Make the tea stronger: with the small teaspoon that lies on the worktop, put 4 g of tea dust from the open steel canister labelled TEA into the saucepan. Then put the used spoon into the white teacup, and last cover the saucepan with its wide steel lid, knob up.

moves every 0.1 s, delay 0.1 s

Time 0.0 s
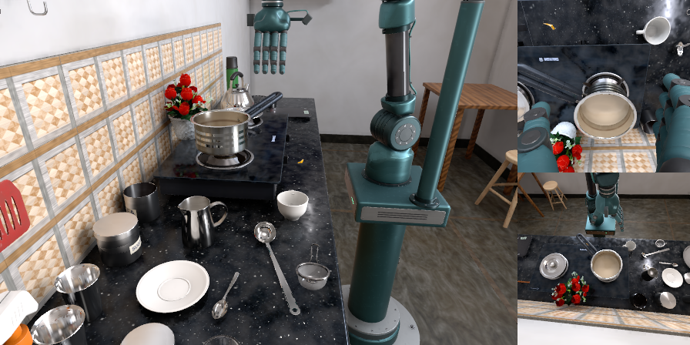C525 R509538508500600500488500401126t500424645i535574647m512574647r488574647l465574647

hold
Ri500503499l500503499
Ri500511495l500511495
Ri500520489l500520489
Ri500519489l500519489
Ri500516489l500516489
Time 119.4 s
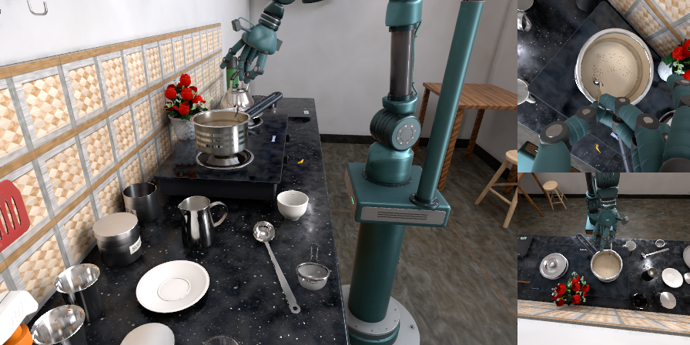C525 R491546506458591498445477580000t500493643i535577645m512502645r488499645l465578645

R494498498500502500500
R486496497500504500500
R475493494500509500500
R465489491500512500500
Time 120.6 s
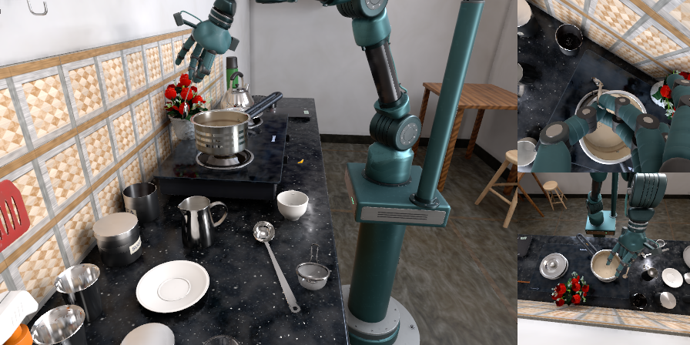C525 R456543487453588508465473590000t500493643i535577645m512502645r488499645l465578645

R471533475500497502500
R473540479500497501500
R474545481500497500500
R475546482499497499500
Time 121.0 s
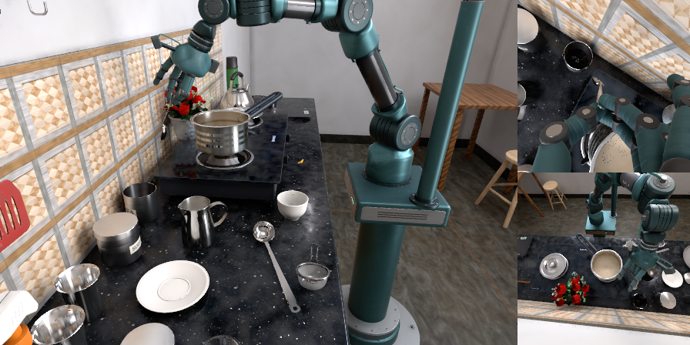C525 R443557475451587506461472588000t500493643i535577645m512502645r488499645l465578645

R475547483499497499500
R478546486500498499500
R485544490500499499500
R492541494499499499500
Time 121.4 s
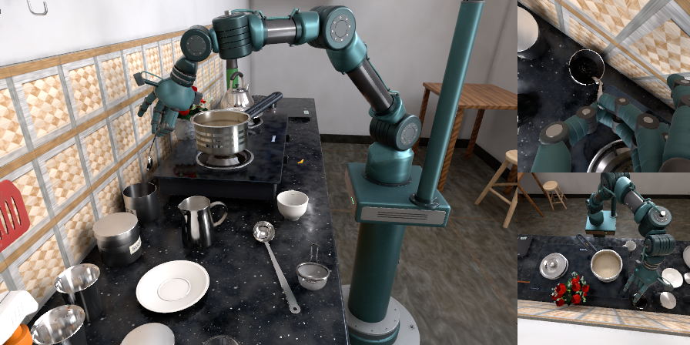C525 R432579468452588504457473586000t500493643i535577645m512502645r488499645l465578645

R496540498499499498500
R499538500
R500534500500500499500
R501527500
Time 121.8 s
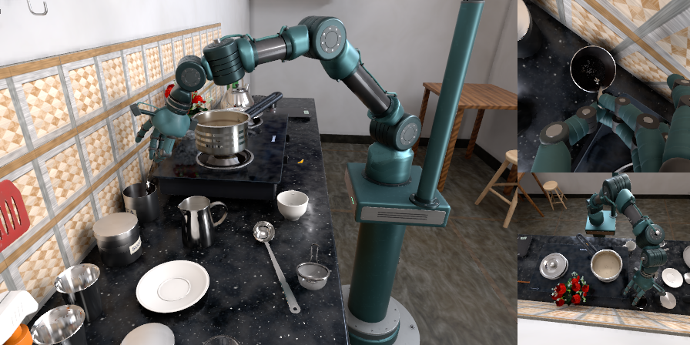C525 R431595467454589503456474586000t500493643i535577645m512502645r488499645l465578645

R500522500
R501517500500500502500
R501512500501500507500
R502508499501500511500
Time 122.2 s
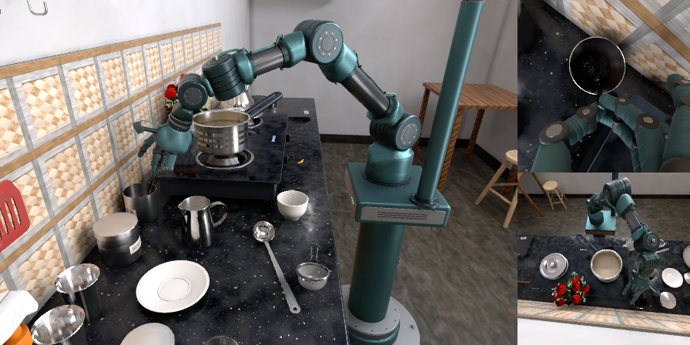C525 R431604467453588504457473586000t500493643i535577645m512502645r488499645l465578645

R501507499501500513500
R500508499502500513500
R498507498502500513500
R497507496502500513500
